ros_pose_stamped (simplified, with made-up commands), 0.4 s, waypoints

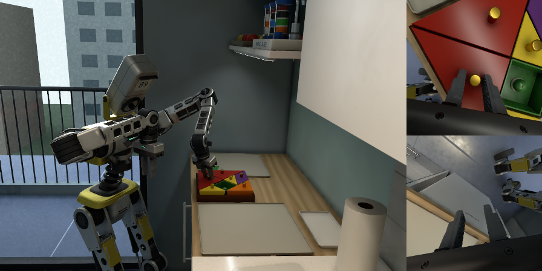R 321 -160 222, -1 0 -100, -99 13 1, 31. L 347 250 72, 4 38 -92, 99 -14 -1, 26. Base. Camera 1060 -1064 697, -48 84 -27, 87 50 2
right_pose: {position: {x: 0.3207, y: -0.1604, z: 0.2220}, orientation: {x: 0.658, y: -0.753, z: -0.002, w: 0.003}}
right_gripper: {position: 0.0312}
left_pose: {position: {x: 0.3469, y: 0.2495, z: 0.0722}, orientation: {x: -0.743, y: -0.641, z: -0.143, w: 0.131}}
left_gripper: {position: 0.0264}
base: {forward: 0.0000, left: 0.0000, turn_left: 0.000}

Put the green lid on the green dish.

right_pose: {position: {x: 0.3206, y: -0.1604, z: 0.2221}, orientation: {x: 0.658, y: -0.753, z: -0.002, w: 0.003}}
left_pose: {position: {x: 0.3286, y: 0.2898, z: 0.1146}, orientation: {x: -0.750, y: -0.642, z: -0.119, w: 0.106}}
